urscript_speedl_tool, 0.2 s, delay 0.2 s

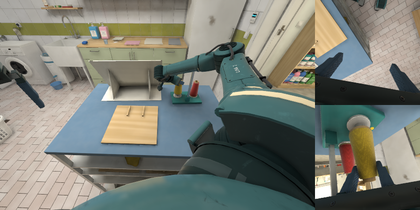R 143 379 651, 63 56 54, -65 1 76, 40. L -348 190 179, 0 100 0, -72 0 -69, 110. Base. Head -44 42. Camera 508, 0 67 74, 100 0 0

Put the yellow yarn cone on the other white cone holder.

speedl(in_tool([0.046, 0.000, 0.030, 0.00, 0.00, 0.00]), a=5) # right
rq_move(254) # right
speedl(in_tool([0.000, 0.000, 0.000, 0.00, 0.00, 0.00]), a=5) # left
rq_move(0) # left
set_base([0.000, 0.000, 0.00])
set_head([0.00, 0.00])
